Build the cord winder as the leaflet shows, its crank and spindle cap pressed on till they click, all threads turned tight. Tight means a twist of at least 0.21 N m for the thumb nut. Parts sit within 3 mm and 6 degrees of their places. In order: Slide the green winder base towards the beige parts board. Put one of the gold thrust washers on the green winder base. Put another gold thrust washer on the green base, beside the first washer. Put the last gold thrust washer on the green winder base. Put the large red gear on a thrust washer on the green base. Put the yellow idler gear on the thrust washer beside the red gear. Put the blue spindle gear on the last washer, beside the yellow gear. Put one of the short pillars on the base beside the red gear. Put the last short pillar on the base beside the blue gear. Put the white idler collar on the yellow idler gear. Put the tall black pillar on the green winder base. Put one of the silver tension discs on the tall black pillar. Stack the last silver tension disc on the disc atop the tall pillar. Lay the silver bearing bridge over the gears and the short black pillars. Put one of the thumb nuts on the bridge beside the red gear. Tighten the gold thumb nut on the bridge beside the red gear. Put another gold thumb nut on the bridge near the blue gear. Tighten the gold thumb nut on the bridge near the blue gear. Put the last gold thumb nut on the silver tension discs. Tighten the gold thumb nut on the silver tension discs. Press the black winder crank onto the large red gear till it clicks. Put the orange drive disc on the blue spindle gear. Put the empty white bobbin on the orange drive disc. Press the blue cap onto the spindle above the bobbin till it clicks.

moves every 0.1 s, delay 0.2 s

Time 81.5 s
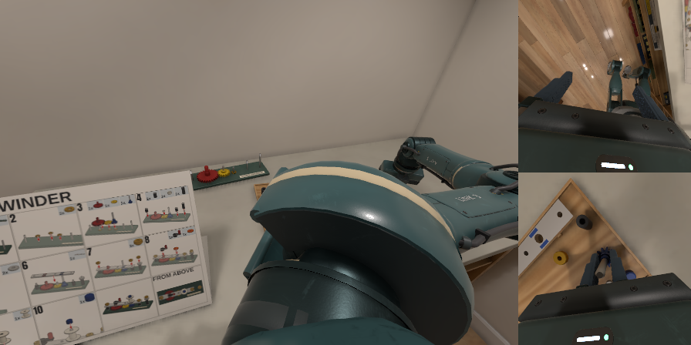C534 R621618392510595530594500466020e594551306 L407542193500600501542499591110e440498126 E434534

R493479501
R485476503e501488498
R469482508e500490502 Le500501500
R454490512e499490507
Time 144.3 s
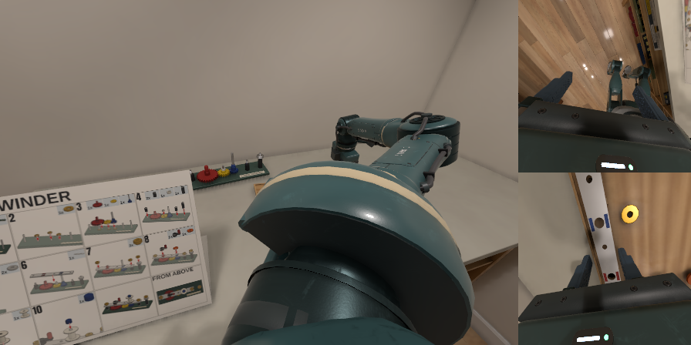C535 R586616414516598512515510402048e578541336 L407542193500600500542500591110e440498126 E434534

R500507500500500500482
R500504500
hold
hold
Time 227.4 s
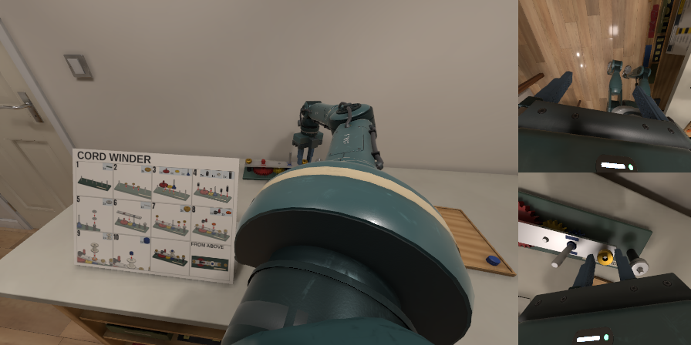C535 R551607429500600500580500560036e552540355 L407542193500600500542500591110e440498126 E434534

R499500501501447500500
R501500500501447501500
R500500500500447501500
R500500500501447500500e501504500 Le500500500
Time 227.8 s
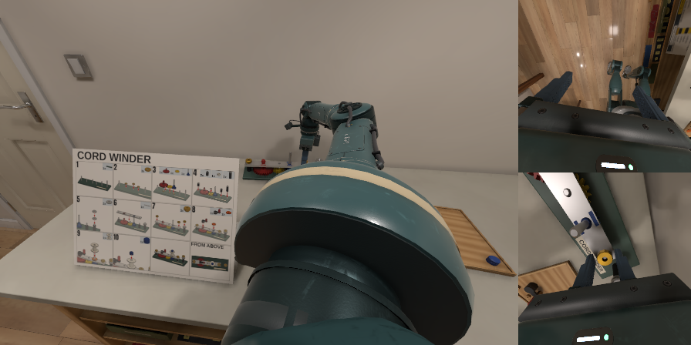C535 R551607429500600500511500599036e552540355 L407542193500600500542500591110e440498127 E434534

R499500500501446500500
R500499500501447501500
R501500500500447500500
R500500500500448500500
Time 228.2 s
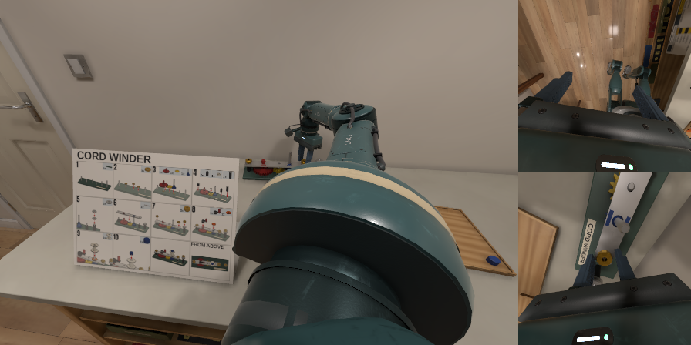C534 R551607429500600500428500569036e553541355 L407542193500600500542500591110e440498127 E434534

R499501500501451501480
R500500500501468501500
R500500500500491500500
R500500500499520500500
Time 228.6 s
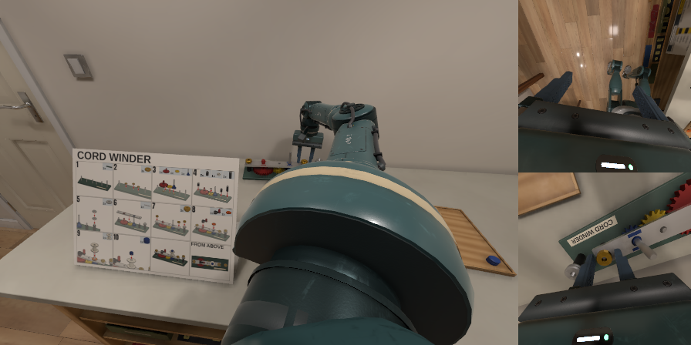C535 R551607429500600501402500519027e553541355 L407542193500600500542500591110e440498127 E434534

R500500500499543499500
R500500500499552499500
R500500500499554499500
R500500500499553499500
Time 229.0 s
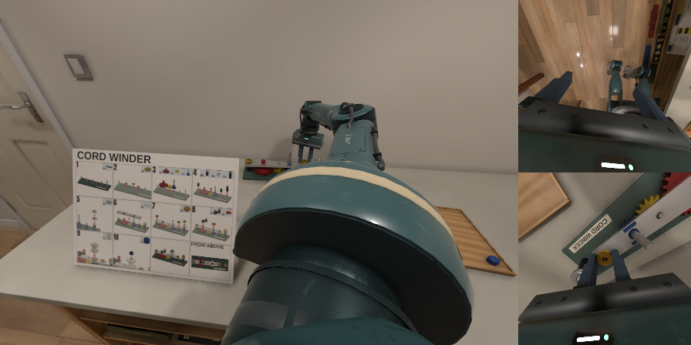C535 R551607429500600500425500566026e553541355 L407542193500600500542500591110e440498127 E434534

R500500500499553499500
R500500500499554500500
R500500499499553500500
R500500499499553499500
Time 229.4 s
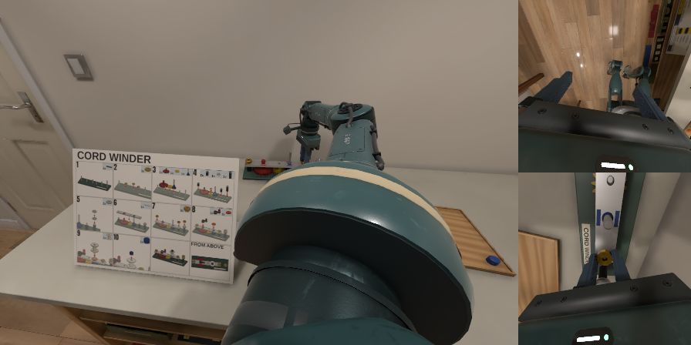C534 R551607429500600500496500600026e552541355 L407542193500600500542500591110e440498127 E434534

R500500499498553499500
R500500499499553500500
R500500499499554500500
R500500499499553500500
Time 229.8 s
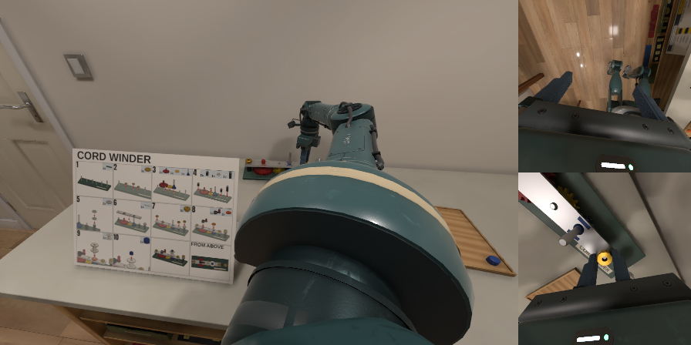C535 R551607429500600500571499571026e553540355 L407542193500600500542500591110e440498126 E434534

R500500499499553500500
R500500499499554500500
R500500499498554500500
R500500499498553500500
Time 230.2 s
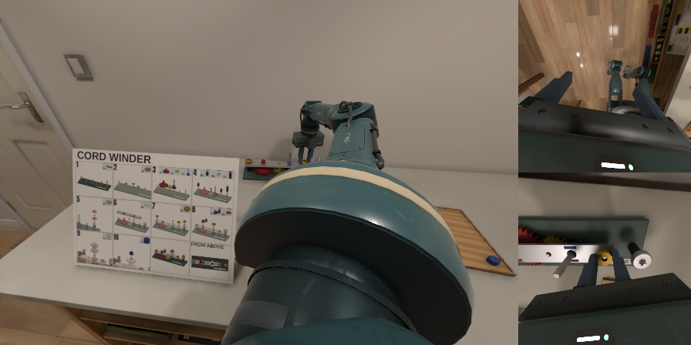C535 R551607429500600501600500496026e552540355 L407542193500600500542500591110e440498126 E434534

R500500499499553499500e503502500
R500500499499553499500
R500500499499553500500
R500500499499553500500
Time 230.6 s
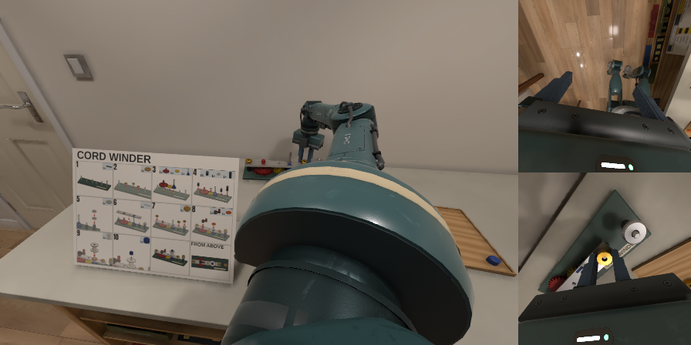C535 R551607429499600500558501418026e553540355 L407541193500600500542500591110e440498127 E434534

R500500499499553499500
R500500499498553499500
R500500499498554500500
R500500499499554500500
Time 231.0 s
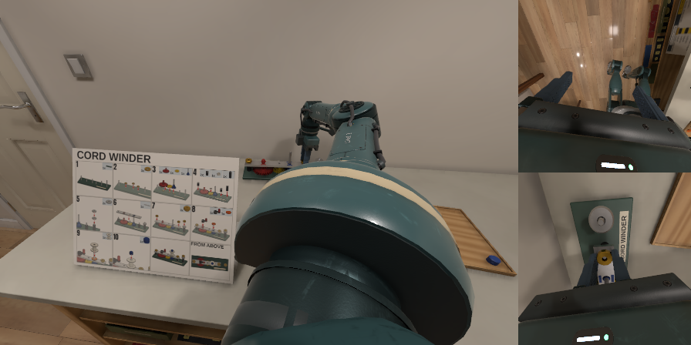C535 R551607429500600501480501402026e553540355 L407541193500600500542500591110e440498127 E434534

R500500499498553500500
R500500499498554500500
R500500499499550500510
R500500499499531500500
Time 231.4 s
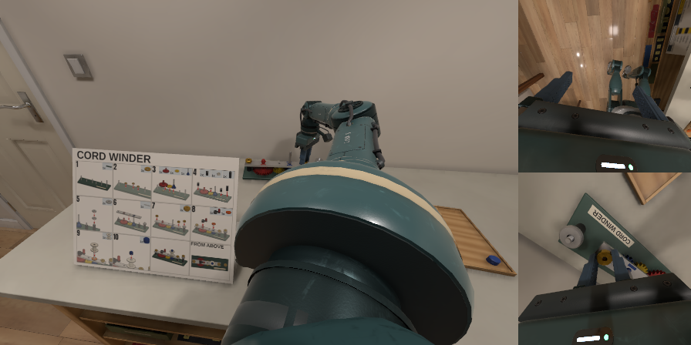C535 R551607429500600501415501448026e553539355 L407541193500600500542500591110e440498127 E434534

R500501500499512500500
hold
hold
hold
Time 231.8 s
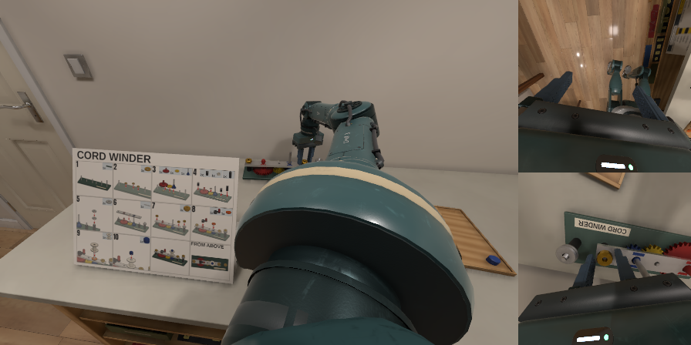C535 R551607429500600500406501465036e552540355 L407541193500600500542500591110e440498127 E434534

R500501499500492500500
R501502499500482500500
R501501500501468501500
R500501500501455501500
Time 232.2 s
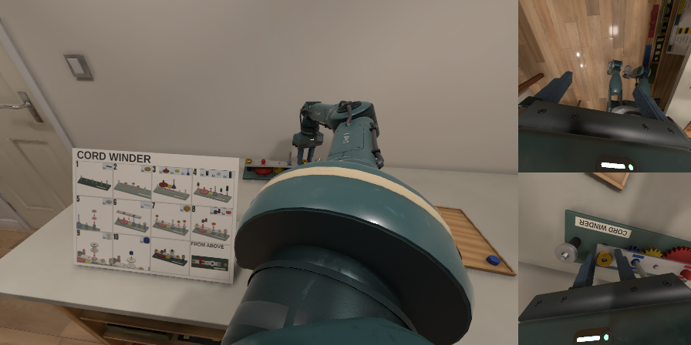C535 R551608429501600500412501453036e552540355 L407541193500600500542500591110e440498127 E434534

R500500500501450500500
R500500500501449500500
R500500500501449501500
R501500500500449501500
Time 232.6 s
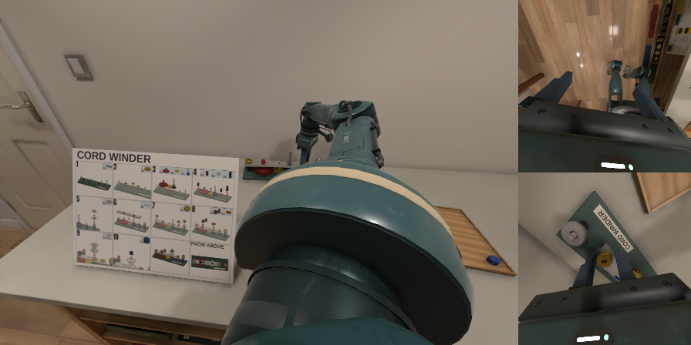C535 R551608429500600501466501406036e553539355 L407541193500600500542500591110e440498127 E434534

R500499500501449500500
R499500500501449500500
R500500500501449500500
R500500500501449501500
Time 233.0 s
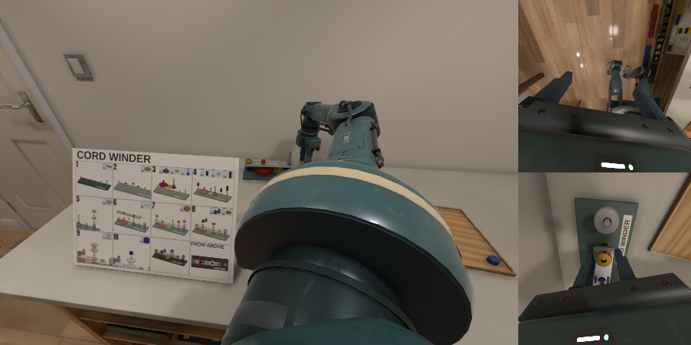C535 R551608429500600500542500409036e553539355 L407541193500600500542500591110e440498127 E434534

R500500500501449501500
R500500500501449500500
R500500500500449500500
R500500500500449501500e500505501
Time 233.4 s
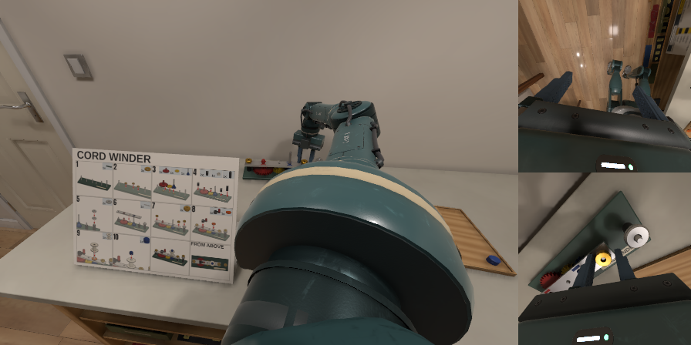C535 R551608429500600500597500475036e553539355 L407541193500600500542500591110e440498127 E434534

R500500501501449501500
R500500501501449501500
R500500500501449500500
R500500500501449500500
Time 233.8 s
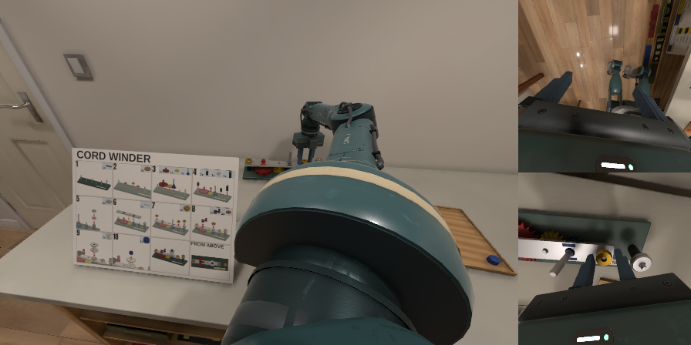C535 R552608429500600500590500543036e552541356 L407541193500600500542500591110e440498127 E434534

R501500500501449501500
R500500500500450501500
R500500500501450500500
R500500500501452500480
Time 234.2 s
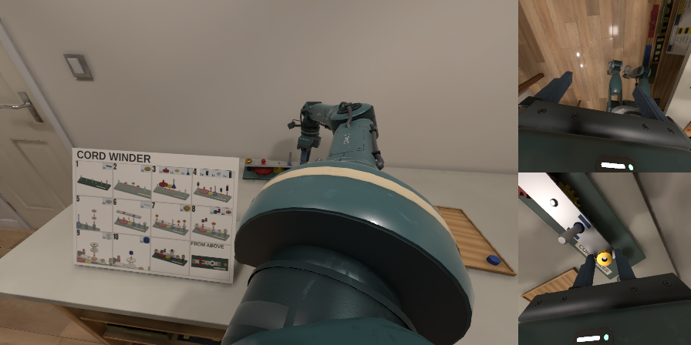C535 R552608429500600500534500594036e552541356 L407541193500600500542500591110e440498127 E434534

R501499500500469500500
R499500500500492500500
R499500499499519500500
R499500499499540500500
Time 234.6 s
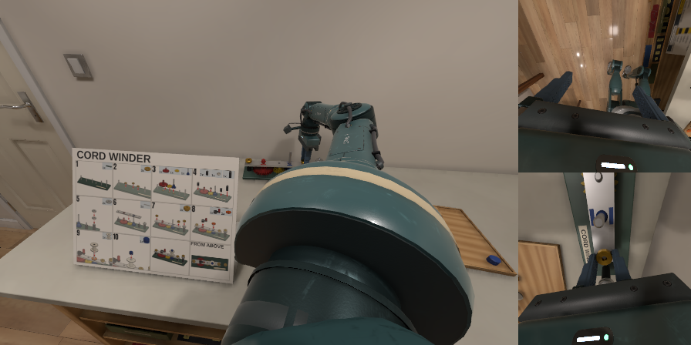C535 R552608429501600500489500599027e552540355 L407541193500600500542500591110e440498126 E434534

R499500499499548500500
R499500499499549500500
R499500499499549500500
R499500500499549500500
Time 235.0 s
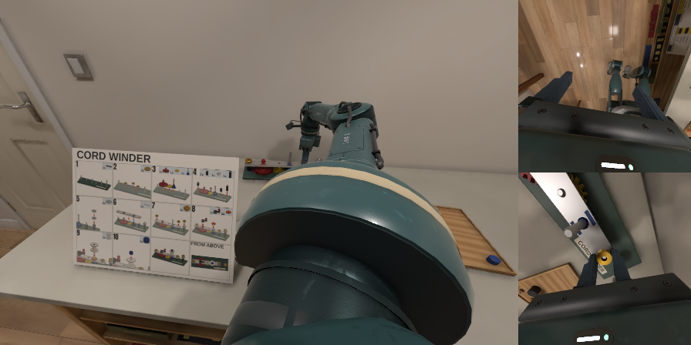C534 R552608429501600500554500584026e552540355 L407541193500600500542500591110e440498127 E434534

R499500500499549500500
R500500500499549500500
R500500500499550500500
R500500501499550500500e502503500
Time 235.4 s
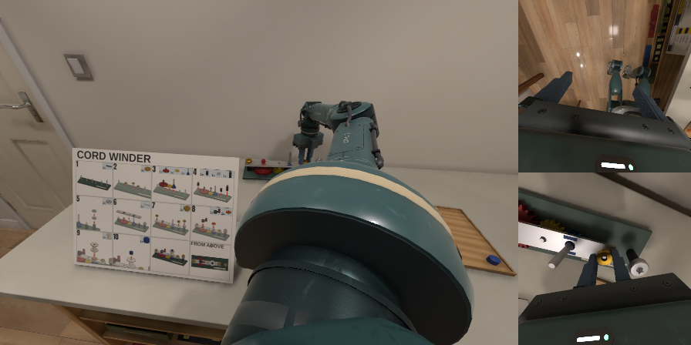C534 R551608429500600500599500515026e552540355 L407541193500600500542500591110e440498127 E434534

R501500501499549500500
R501500501499549499500
R502501501500549499500
R502501500500548499500
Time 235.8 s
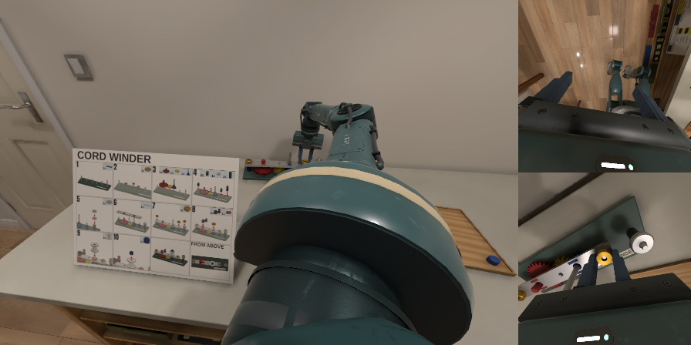C534 R551608429499600499587501451026e552541356 L407541193500600500542500591110e440498127 E434534

R502501500499543499500
R502501500499537499500
R503501500499535499500
R503501499499535499500
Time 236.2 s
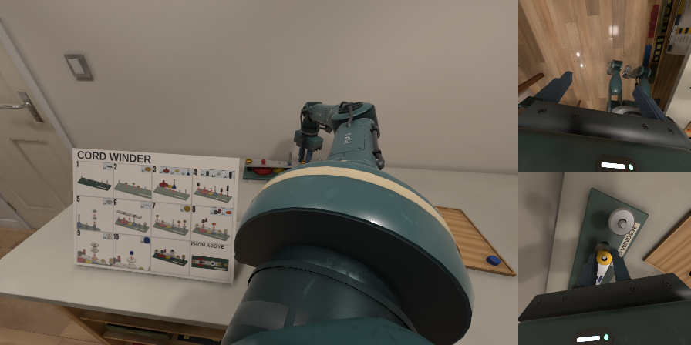C534 R551608429499600501533501406026e553540355 L407541193500600500542499591110e440498127 E434534

R503501499498535499500
R503501499498533499500
R501500498499521499500
hold
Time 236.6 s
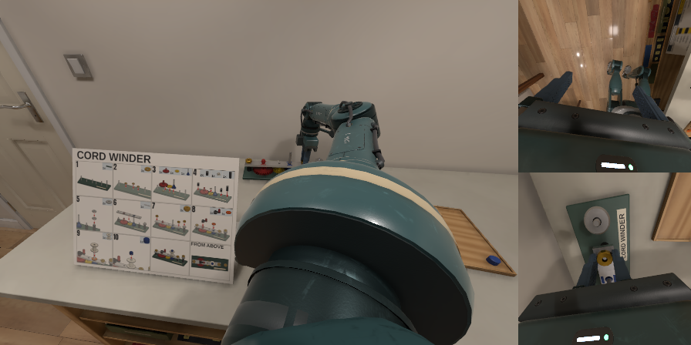C535 R551608429499600501489501401027e553540355 L407541193500600500542500591110e440498126 E434534

hold
hold
R501500499499512500500
R500500499499523500500
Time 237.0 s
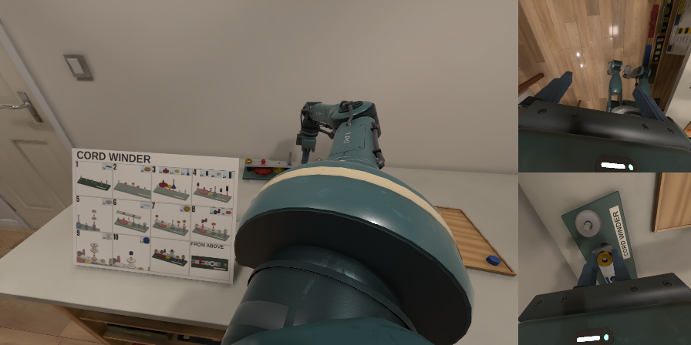C535 R551608429500600501483501401026e553540355 L407541193500600500542500591110e440498126 E434534

R500500499499516499500
R500500499499507499500
hold
hold
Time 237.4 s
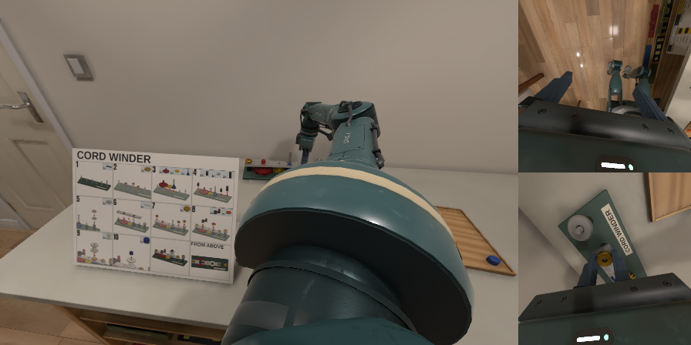C535 R551608429500600501463501407026e553540355 L407541193500600500542500591110e440498126 E434534

R500500499500501500510
hold
hold
R501500500
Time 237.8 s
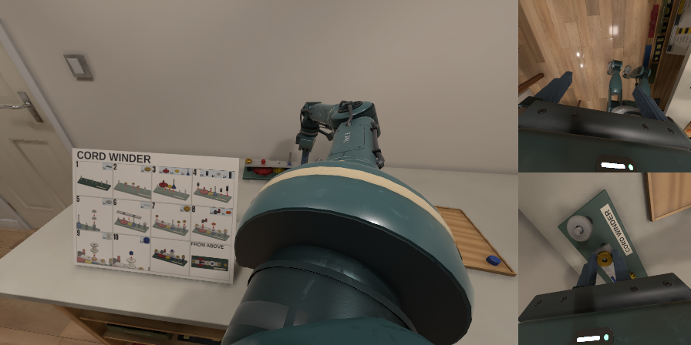C535 R551608429500600501462501407036e553539355 L407541193500600500542500591110e440498127 E434534

R501499500
R500492500
R500484499
R502478496e510493496
